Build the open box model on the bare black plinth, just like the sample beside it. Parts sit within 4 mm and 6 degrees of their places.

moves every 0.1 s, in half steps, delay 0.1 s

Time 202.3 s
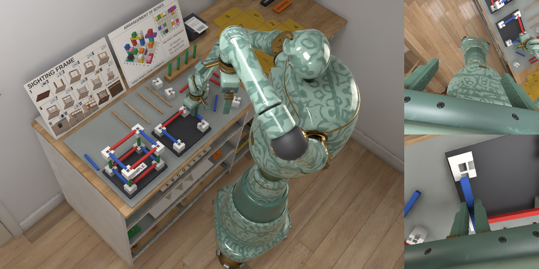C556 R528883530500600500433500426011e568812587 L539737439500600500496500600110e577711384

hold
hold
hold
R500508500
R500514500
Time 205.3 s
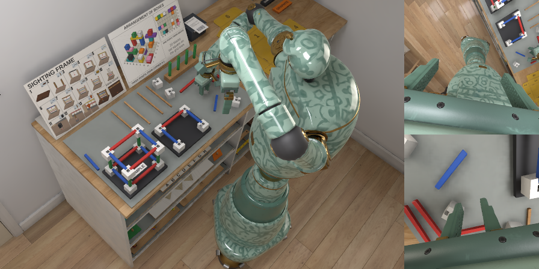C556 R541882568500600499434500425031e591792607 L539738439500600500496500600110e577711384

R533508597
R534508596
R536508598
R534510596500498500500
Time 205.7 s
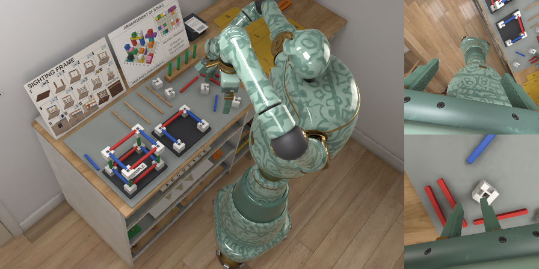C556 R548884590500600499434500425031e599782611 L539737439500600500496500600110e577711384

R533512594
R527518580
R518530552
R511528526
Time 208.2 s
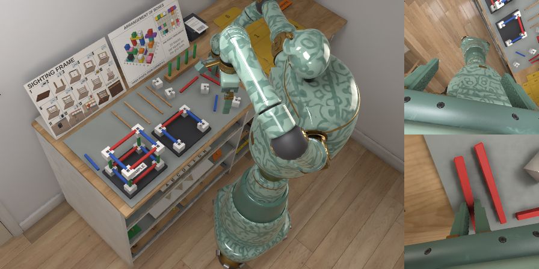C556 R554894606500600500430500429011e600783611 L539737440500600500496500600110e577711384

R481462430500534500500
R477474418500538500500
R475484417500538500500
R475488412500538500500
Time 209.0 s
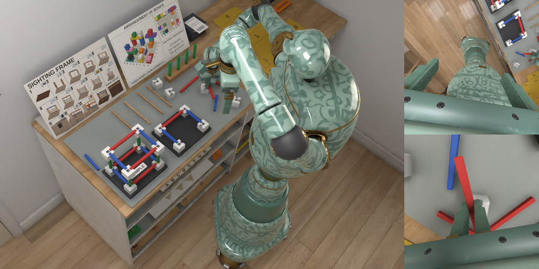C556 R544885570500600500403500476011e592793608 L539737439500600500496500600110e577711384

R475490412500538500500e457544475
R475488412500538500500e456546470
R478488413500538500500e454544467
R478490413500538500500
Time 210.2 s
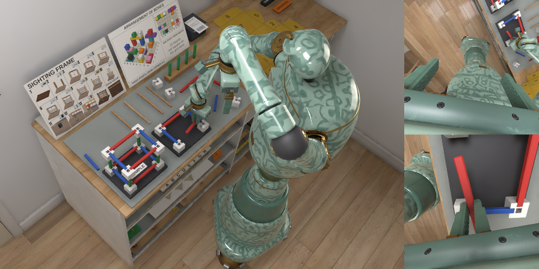C556 R528879512500600501419500558011e560817576 L539737439500600500496500600110e577711385

R490524457498524501500
R497520479
hold
hold
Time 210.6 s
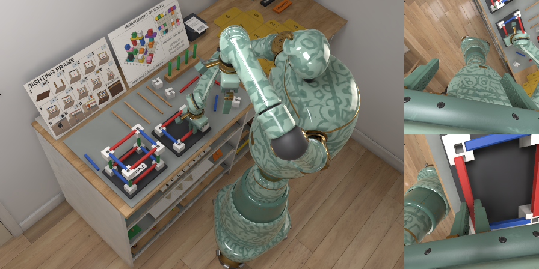C556 R527883506500600500425500567011e558820570 L539737439500600500496500600110e577711385

R501498502500502500500
hold
hold
R498508501500498500500
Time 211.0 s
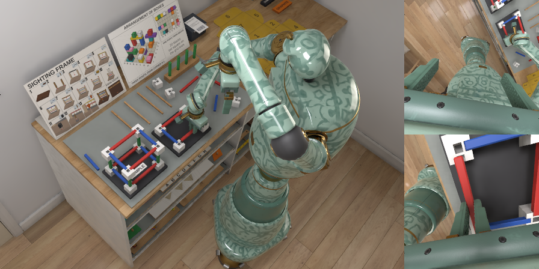C556 R527883506500600500426500567011e558820571 L539738439500600500496500600110e577711385

R497514499
R499516498
R500514500
R500512500
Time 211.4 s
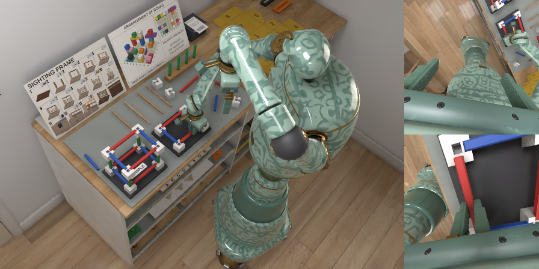C556 R526887506500600500425500567011e559821570 L539738439500600500496500600110e577711385

R500512500
R500512500
R500510500
R500506500
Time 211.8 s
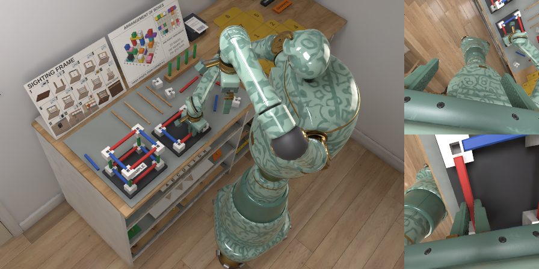C556 R526889506500600500425500567011e559822569 L539737439500600500496500600110e577711385

hold
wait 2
R501500502500500500517
hold
hold
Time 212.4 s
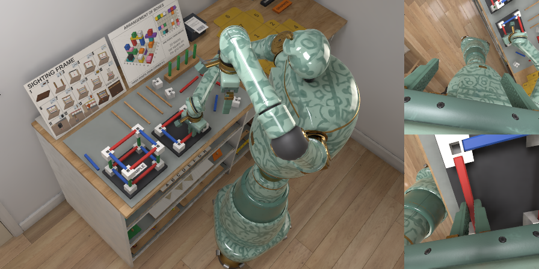C556 R526889506500600500425500567025e560822569 L539738439500600500496500600110e577711385

hold
R500486500
R501464502
R496448521
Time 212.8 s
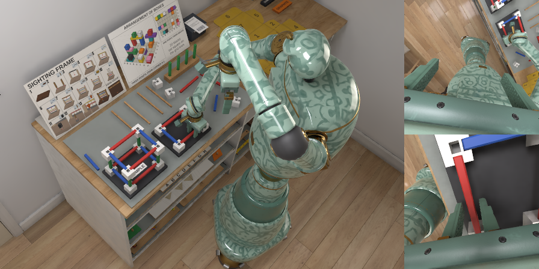C556 R526887506500600500425500567028e559821570 L539738439500600500496500600110e577711385

R491444555
R486452578500502500500
R483466592
R482476597
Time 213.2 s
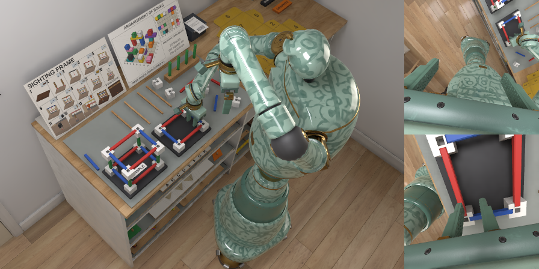C556 R524876519500600500426500567028e562812582 L539737439500600500496500600110e577711384

R482480597502502499500
R482482597502502499503
R482482597500502500500
R484482598
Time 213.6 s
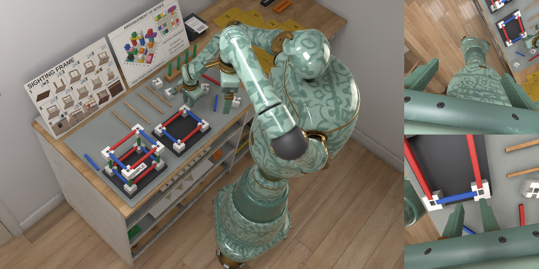C556 R519872541500600500427500568031e570804594 L539738439500600500496500600110e577711384

R483480599500502500500
R481480600
R482482597502502499500
R482482597
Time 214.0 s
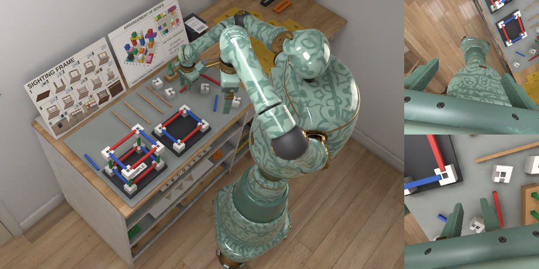C556 R515867563500600500428500569031e576798600 L539737439500600500496500600110e577711384

R482480597500502500500
R483480596
R483482596501502502500
R483482599
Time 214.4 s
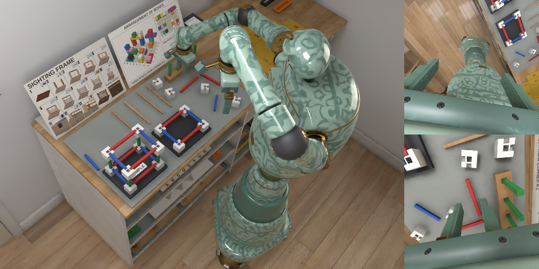C556 R511863585501600500428501570031e579793603 L539737439500600500496500600110e577711385

R482484597502502499500
R484496582
R489516556
R496522528501502502500
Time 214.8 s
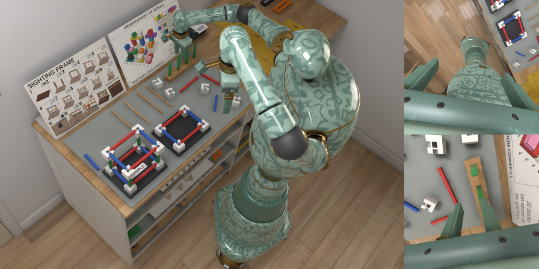C556 R507862604501600500429501571031e577794602 L539737440500600500496500600110e577711385

R499512510
hold
hold
hold
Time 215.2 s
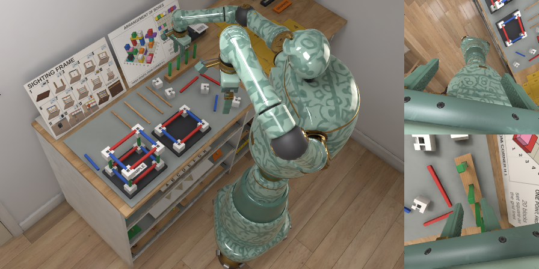C556 R506864607500600500430500571031e577794602 L539737439500600500496500600110e577711385

hold
R502518499500496500500
R502538499500492500500
R502554499
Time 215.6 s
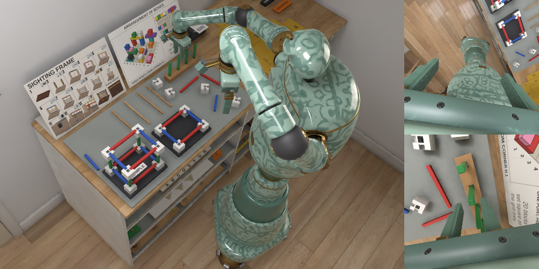C556 R507868606501600500428501569031e576796601 L539737439500600500496500600110e577711385

R500560500
R500554500
R500542500
R502522499
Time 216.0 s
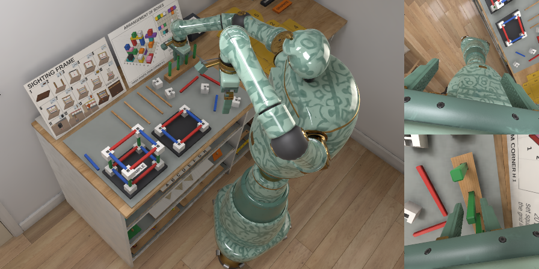C556 R506880607501600500427501569031e574802598 L539737439500600500496500600110e577711385

hold
hold
R501498502500500500469
hold
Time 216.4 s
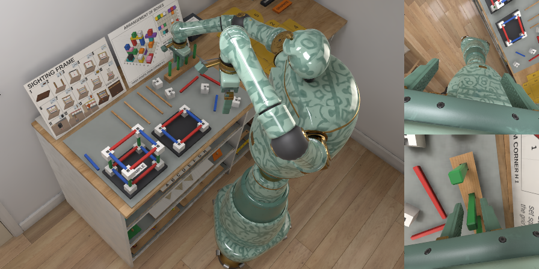C556 R507881607501600500427500569012e574802597 L539737439500600500496500600110e577711385

hold
hold
R500496500
R500482500
R500466500
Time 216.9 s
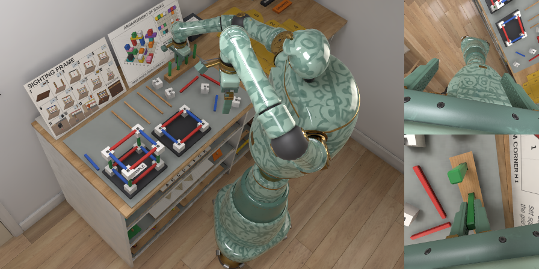C556 R507880607501600500427500569012e574802598 L539738439500600500496500600110e577711385

R501452497
R503442489
R507442461
R510452431
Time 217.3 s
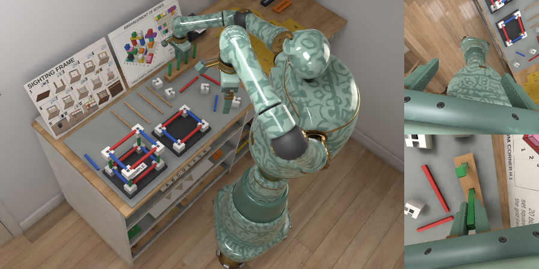C556 R507869605500600500427500569012e577796601 L539737440500600500496500600110e577711385

R513468413500498500500
R515482405
R516490402499498498500
R515494400
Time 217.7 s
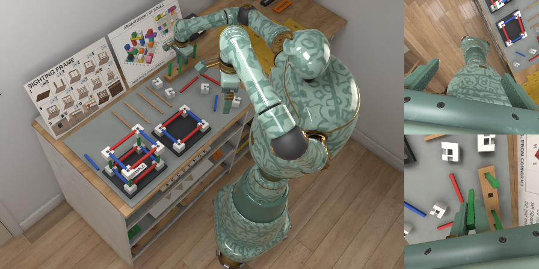C556 R510863585500600501427499568012e578795602 L539738439500600500496500600110e577711385

R515496400
R515494400
R513494401
R516494402499498498500
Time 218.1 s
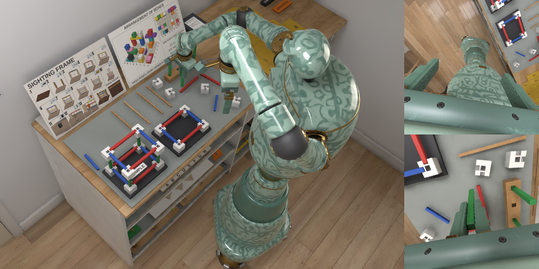C556 R513862564500600501426500568012e574798599 L539737439500600500496500600110e577711385

R514496403
R514502410500498500500
R511514433
R507524461
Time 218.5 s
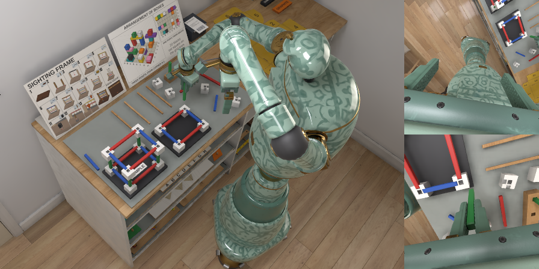C556 R516862543500600501425500567012e567802593 L539738439500600500496500600110e577711385

R503520482
hold
hold
hold
